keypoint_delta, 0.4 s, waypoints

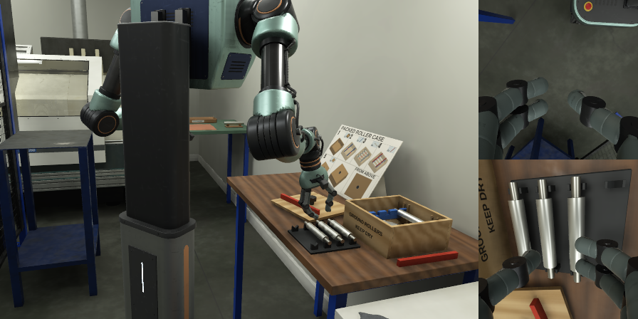R 263 422 1064, 29 95 9, -91 30 -28, 32, tips 0 -25 145, 12 24 147, -12 24 146. L -242 387 1446, 0 100 0, -54 0 -84, 18, tips 0 18 145, 12 -17 147, -12 -17 147. Base. Camera 525, 1 24 97, 100 -3 0

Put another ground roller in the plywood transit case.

R477509496495502499503499501t500500500i500500500m500500500 L500500500497501497502500504t500500500i500500500m500500500 B500500500
